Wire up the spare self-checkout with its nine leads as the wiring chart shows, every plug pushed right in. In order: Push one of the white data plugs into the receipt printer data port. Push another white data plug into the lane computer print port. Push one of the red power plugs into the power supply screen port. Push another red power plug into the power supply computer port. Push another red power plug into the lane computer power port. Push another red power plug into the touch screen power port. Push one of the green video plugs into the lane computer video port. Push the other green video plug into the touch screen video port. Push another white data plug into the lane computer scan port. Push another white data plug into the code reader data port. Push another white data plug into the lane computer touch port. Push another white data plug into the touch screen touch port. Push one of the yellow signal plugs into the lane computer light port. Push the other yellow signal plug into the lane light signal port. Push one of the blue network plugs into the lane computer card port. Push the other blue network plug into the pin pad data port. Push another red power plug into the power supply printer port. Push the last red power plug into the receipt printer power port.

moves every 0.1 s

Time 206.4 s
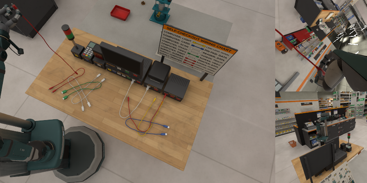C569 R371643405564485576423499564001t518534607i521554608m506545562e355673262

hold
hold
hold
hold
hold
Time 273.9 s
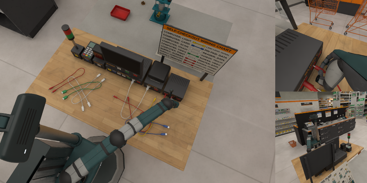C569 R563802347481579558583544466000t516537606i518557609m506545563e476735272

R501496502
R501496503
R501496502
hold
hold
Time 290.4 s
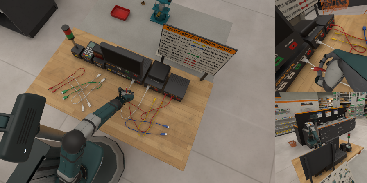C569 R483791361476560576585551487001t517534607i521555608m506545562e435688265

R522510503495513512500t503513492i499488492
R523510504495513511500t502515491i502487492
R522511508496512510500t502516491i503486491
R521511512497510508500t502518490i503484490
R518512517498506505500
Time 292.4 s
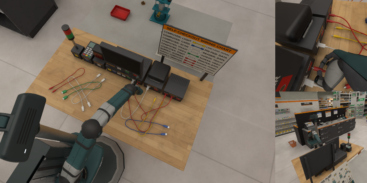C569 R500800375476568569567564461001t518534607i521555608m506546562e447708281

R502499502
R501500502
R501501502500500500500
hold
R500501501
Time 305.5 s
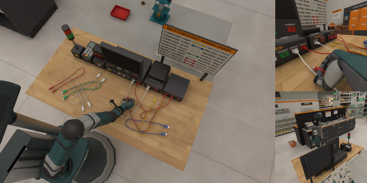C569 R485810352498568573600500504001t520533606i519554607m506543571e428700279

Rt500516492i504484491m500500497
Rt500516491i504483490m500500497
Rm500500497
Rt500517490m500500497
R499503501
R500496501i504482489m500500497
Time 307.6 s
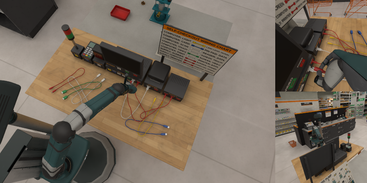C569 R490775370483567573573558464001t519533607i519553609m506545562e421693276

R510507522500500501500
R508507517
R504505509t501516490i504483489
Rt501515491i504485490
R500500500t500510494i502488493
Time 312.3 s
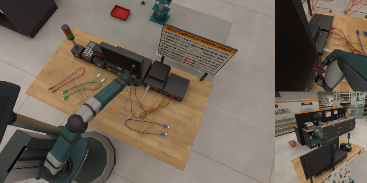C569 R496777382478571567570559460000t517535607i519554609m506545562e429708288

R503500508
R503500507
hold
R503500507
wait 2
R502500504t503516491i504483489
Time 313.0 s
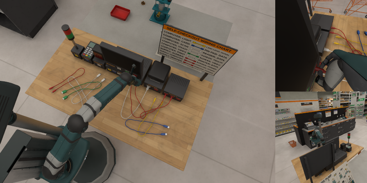C569 R496777382478571567570560460000t517535607i519554609m506545562e430709289

R501500501t501500500i500499500
Rt500498500i500502500
Rt500496500i499504500
R500501501t500492499i499510499m500499503
R500500500t500492499i499510498m500499506
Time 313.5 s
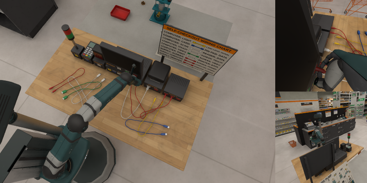C569 R496778382478571567570559460009t517529607i518562609m506545564e429709288

R502495496t500497499i499506498
R503491492500501500500t501502500i500501499m500500506
R500489486500502500500t501504500m500500506
R495489482i500499500
R493491482m500500504
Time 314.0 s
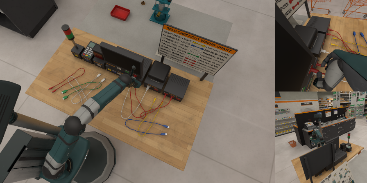C569 R496773376479571568569559459010t518529606i518565608m506544573e428704285

R494494485m500500502
R497497491
R499498497500501501500
hold
hold
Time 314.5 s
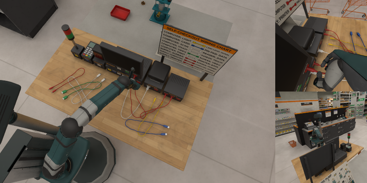C569 R495772373480571568569560458009t518530606i518565608m506544574e426700282

R496499491t499493501i499506500
R491496481500500500500
R484492467500501500500t499494500
R480491458500502500500
R477495452500503500500
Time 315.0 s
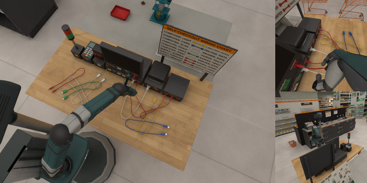C569 R488769359482570569568559457019t517523606i517571608m506544574e420690273

R476500449500503500500
R476504450499503501500
R478506454499503501500
R486507469
R494505484
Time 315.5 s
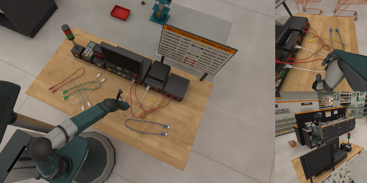C569 R478772338485570569566559454019t517523606i517571608m506544574e408680258

hold
R500501499
hold
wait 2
Rt501498504i499503506
Rt501489513i498514514
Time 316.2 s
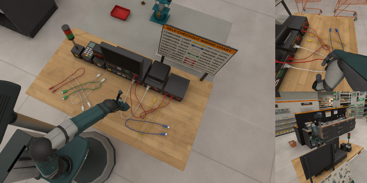C569 R478772338485571569566559454020t517523607i517571609m506544574e408679257

Rt500476517i498527516
Rt499469512i500530509
Rt500476505i501519502
Rt499488500i501508499
Rt498495499
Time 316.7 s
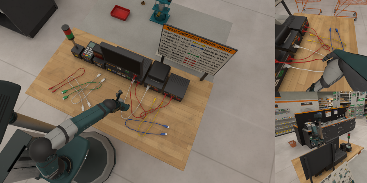C569 R478772338485571569566559454070t517490624i515605624m506544574e408679257

Rt498498499
hold
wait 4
R498500501500497499500t500504501i500496501
R496501502499494498500t500518502i500482502
R494502504498489496500
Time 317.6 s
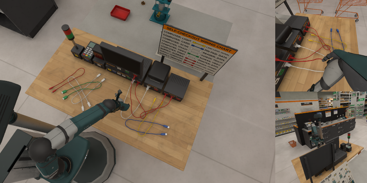C569 R477772338483572568568558456064t515493624i515600625m506544574e408679257

R492502505497485495500t500514501i500486501
R490502507497483494500t500511500i500489500
R490502507497483493500t500512500i500489500
R489503507497482493500t500512500i500490500
R489503507497482493500t500510500i500489500
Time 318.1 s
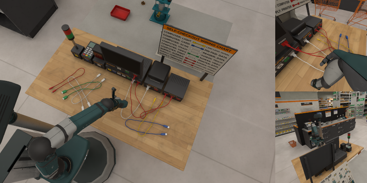C569 R472774341473577557584548476032t515514625i515578626m506544574e407679258

R489503508497482493500t500509500i500494500
R489503508497483493500t500498500i500498500
R489503507497482493500t500503499i500494499m500500499
R489502507497482493500t500503500i500498500m500499500
R489502508497482493500t500506499i500494499
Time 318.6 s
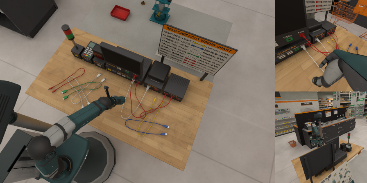C569 R466775344467584542594535502020t515521624i515569625m506544574e406679259

R488503508497483493500t501510498i501491498m500500497
R488503508497482492500t500501500i500501500m500500501
R488502507497482492500
R488502507497483492500i499506501m500500502
R488503508497483492500
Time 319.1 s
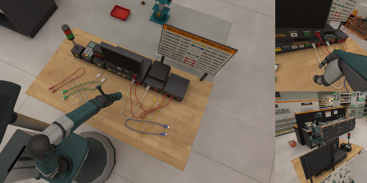C569 R461777347468591527592523530017t515524624i515569625m507543574e405679260

R487503508497483492500t500499500
R487503507497483492500
R487502507497483492500
R487502507497483492500
R487503508497483492500
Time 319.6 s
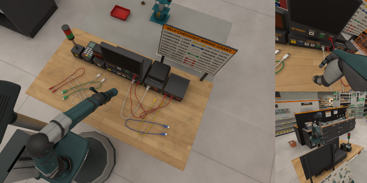C569 R455779350476596513582513556018t515524624i515570625m507543574e403680262

R487503508497483491500
R487503507497483491500
R487503506497483491500
R487503506497483491500
R487503507497483491500
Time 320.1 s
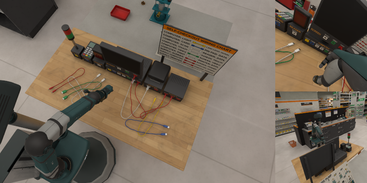C569 R449781353490599502562505578018t515524624i515570625m507543574e402680263

R487503507498484491500
R488503506498485492500
R490502504498489494500
R493501503499492496500
hold
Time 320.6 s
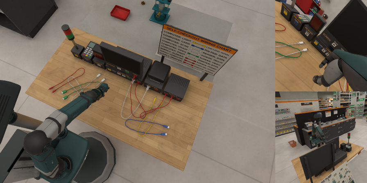C569 R445782355502600497542501591018t515524624i515570625m507543574e401680264

R498500501
R499500500500500500500
hold
B500500501
B500500507
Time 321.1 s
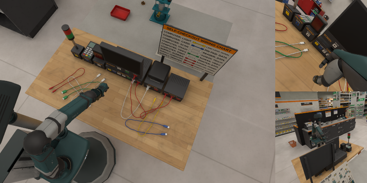C569 R444782356503600497541501591018t515524624i515570625m507543574e400680264

B500500515
B500500517
B502500510
B512500503
B526500499
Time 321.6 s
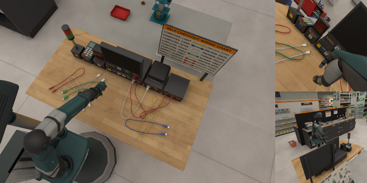C569 R442782357504600497538501593018t515524624i515570625m507543574e401680265

B536500499
B535500499
B522500500
B508500503
B500500513
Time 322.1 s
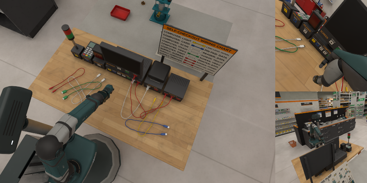C569 R453782353503600498538501593018t515524624i515570625m507543574e413680259

B499500526
R500500500 B500500540
B500500551
B500500562
R499500500 B500500570
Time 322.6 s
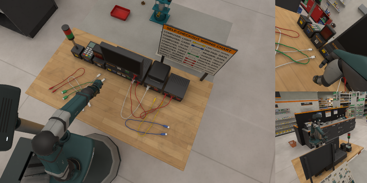C569 R432782363503600498521501598018t515524624i515570625m507543574e409680263

B500500576
B500500579
B500500581
B500500579
B500500576
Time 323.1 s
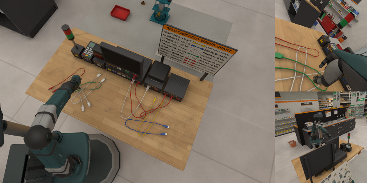C569 R394782371504600499493501600018t515524624i515570625m507543574e400680269

B500500569
B500500562
B500500551
R500500500500500500500 B500500540
B500500527
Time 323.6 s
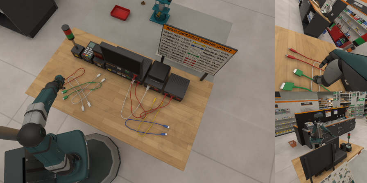C569 R369782370504600500474501597018t515524624i515570625m507543574e393680271

R501500500 B500500514
hold
R501499500
hold
hold
hold
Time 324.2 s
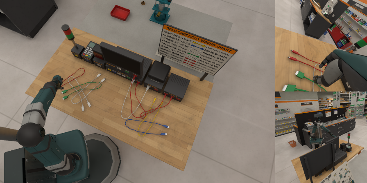C569 R367782370504600500473501596018t515524624i515570625m507543574e392680272

R498507499501497499500
R496515498502494497500
R494524497502491495500
R493529496503489494500
R494526496503490494500
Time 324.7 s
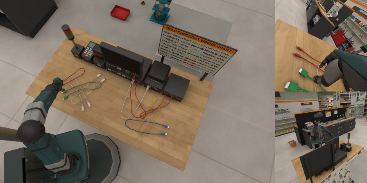C569 R365791369510599504462500593018t515524624i515570625m507543574e391682276

R495519497502492496500
R497510498501496498500
hold
hold
hold
hold
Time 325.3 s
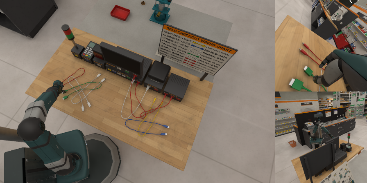C569 R364796368514599507456500590018t515524624i515570625m507543574e389683278

R500501500500502501500
R500502499499504503500
R500504498498507505500
R499505498498510507500
R499506498497512509500
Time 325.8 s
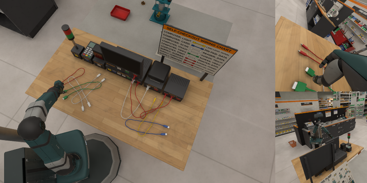C569 R363798368506600503466499594018t515524624i515570625m507543574e389684279

R499506498497513509500
R499507498497511508500
R500507498498509506500
R500509498499505504500
R500512499500503502500
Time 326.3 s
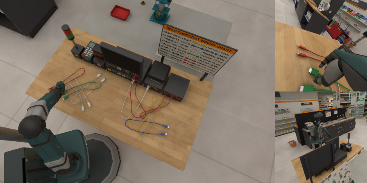C569 R363802367495600499482500598018t515524624i515570625m507543574e389685281

R500513499
R500512500
R500507500
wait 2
Rt500505500i500496500
hold
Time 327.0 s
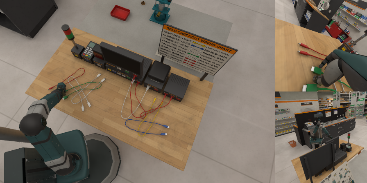C569 R363805367495600499482500598018t515524624i515570625m507543574e388686284

hold
Rt500505500i500495500
Ri500495500
Rt500505500i500495500
Rt500505500i501494500
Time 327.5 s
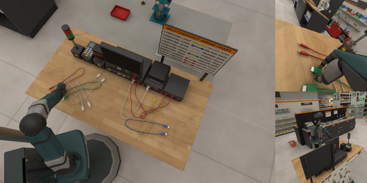C569 R362805367495600500482499598009t515530625i515565626m507543574e388686284

Rt500501500i500498500
Rt501508497i502490497m500500499
Rt501517494i503482493m500500497
Rt502523491i504476490
Ri504478491m500500497
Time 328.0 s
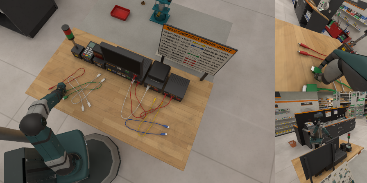C569 R363805367495600500482499598005t516532624i515562625m507543572e388686284

Ri504479492m500500497
Rm500500497
Rm500500497
hold
Rm500500497
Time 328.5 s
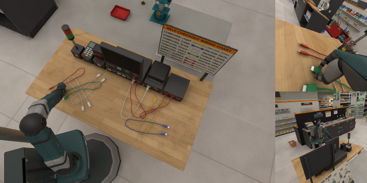C569 R363805367495600500482499598005t516532624i517562625m507544568e388686284

hold
R500497500t502521492m500500497
R500488500
R502478501501502502500
R506470501503506505500i502478491m500501498
